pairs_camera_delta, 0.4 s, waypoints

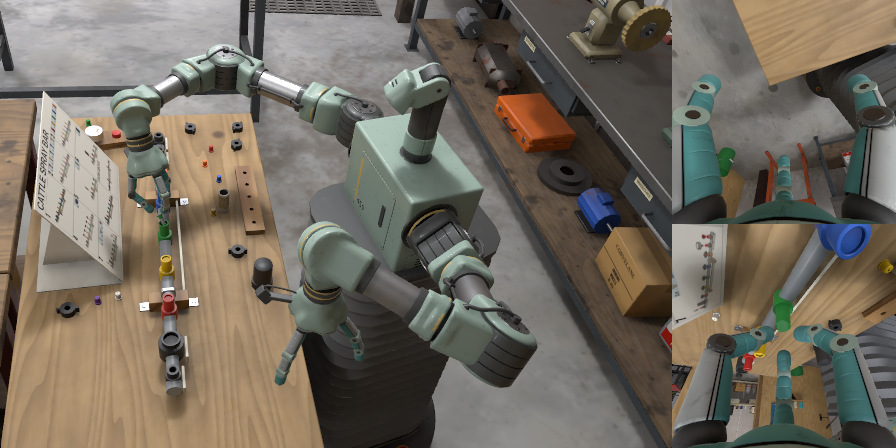R -422 -44 1581, 14 88 46, 97 -21 10, 27, tips 0 -22 147, 19 11 146, -19 11 146. L -41 207 1125, -13 70 70, -39 -69 61, 142, tips 0 82 147, 71 -41 147, -71 -41 147. Base. Camera 2154, 13 -70 -70

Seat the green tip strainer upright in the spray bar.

R: position x=-3 y=+4 z=+7 rotation rx=-8.9 ry=+4.2 rz=-6.5 thumb thumb_x=+0 thumb_y=+0 thumb_z=+0 index index_x=+0 index_y=+0 index_z=+0 middle middle_x=+0 middle_y=+0 middle_z=+0 | L: position x=-1 y=+1 z=+0 rotation rx=+0.0 ry=+0.0 rz=+0.1 | base forward=+0 left=+0 turn_left=+0.0
